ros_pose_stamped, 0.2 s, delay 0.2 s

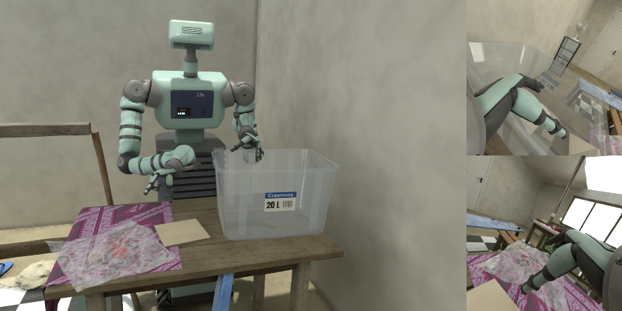R 567 -170 735, 58 -20 -79, 41 -77 50, 61, tips 13 -11 103, 13 89 104, 5 37 62. L 480 141 841, 62 -65 -44, -66 -74 15, 81, tips 13 10 103, 18 -89 104, 3 -89 105. Camera 1529 -192 1109, -93 26 -24, 26 97 2
right_pose: {position: {x: 0.5670, y: -0.1700, z: 0.7355}, orientation: {x: 0.902, y: 0.282, z: 0.264, w: 0.193}}
right_gripper: {position: 0.0607}
right_thumb: {thumb_x: 0.0127, thumb_y: -0.0106, thumb_z: 0.1032}
right_index: {index_x: 0.0131, index_y: 0.0888, index_z: 0.1039}
right_middle: {middle_x: 0.0052, middle_y: 0.0366, middle_z: 0.0625}
left_pose: {position: {x: 0.4796, y: 0.1414, z: 0.8413}, orientation: {x: 0.805, y: -0.266, z: 0.469, w: 0.247}}
left_gripper: {position: 0.0806}
left_thumb: {thumb_x: 0.0127, thumb_y: 0.0102, thumb_z: 0.1033}
left_index: {index_x: 0.0178, index_y: -0.0890, index_z: 0.1043}
left_middle: {middle_x: 0.0034, middle_y: -0.0895, middle_z: 0.1053}

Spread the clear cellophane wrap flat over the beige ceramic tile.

right_pose: {position: {x: 0.5696, y: -0.1741, z: 0.7141}, orientation: {x: 0.897, y: 0.285, z: 0.264, w: 0.210}}
right_gripper: {position: 0.0547}
right_thumb: {thumb_x: 0.0128, thumb_y: -0.0091, thumb_z: 0.1034}
right_index: {index_x: 0.0131, index_y: 0.0873, index_z: 0.1041}
right_middle: {middle_x: 0.0052, middle_y: 0.0366, middle_z: 0.0615}
left_pose: {position: {x: 0.4794, y: 0.1414, z: 0.8414}, orientation: {x: 0.805, y: -0.266, z: 0.469, w: 0.247}}
